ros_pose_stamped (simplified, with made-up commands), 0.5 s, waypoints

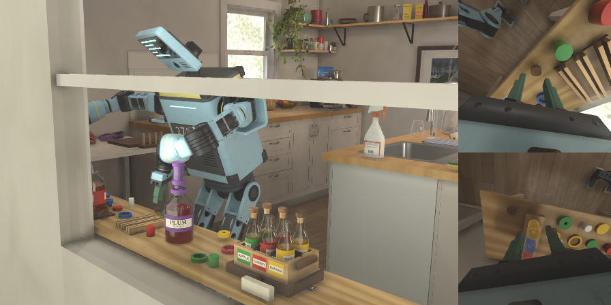R 316 -697 134, 0 0 -100, -41 91 0, 44. L 310 21 70, 10 -18 -98, 87 49 0, 36. Base. Camera 1449 1549 599, -70 -69 -18, -70 71 0
right_pose: {position: {x: 0.3163, y: -0.6965, z: 0.1340}, orientation: {x: -0.211, y: 0.977, z: -0.001, w: 0.001}}
right_gripper: {position: 0.0437}
left_pose: {position: {x: 0.3097, y: 0.0210, z: 0.0695}, orientation: {x: 0.504, y: 0.858, z: -0.052, w: 0.090}}
left_gripper: {position: 0.0360}
base: {forward: 0.0000, left: 0.0000, turn_left: 0.000}

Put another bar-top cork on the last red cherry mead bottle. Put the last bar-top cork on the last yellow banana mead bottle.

right_pose: {position: {x: 0.3108, y: -0.7660, z: 0.0767}, orientation: {x: -0.250, y: 0.968, z: -0.002, w: 0.002}}
left_pose: {position: {x: 0.3096, y: 0.0212, z: 0.0690}, orientation: {x: 0.503, y: 0.858, z: -0.052, w: 0.090}}
base: {forward: 0.0000, left: 0.0001, turn_left: 0.000}
